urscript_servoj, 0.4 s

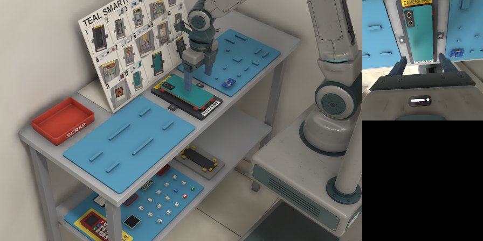R joints -9 17 10 121 -5 42 19, 449 121 95, 0 0 -100, 5 -100 0, 86. Torso joints 493. Base. Camera -347 1124 1134, 47 -55 -69, -74 -67 4
servoj([-0.1497, 0.3041, 0.1760, 2.1196, -0.0814, 0.7250, 0.3256])
rq_move(56)
set_torso([0.493])
set_base([0.000, 0.000, 0.0000])

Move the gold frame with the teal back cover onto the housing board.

servoj([-0.1488, 0.4341, 0.1663, 2.0534, -0.1025, 0.6667, 0.3102])
set_base([0.000, 0.000, 0.0002])
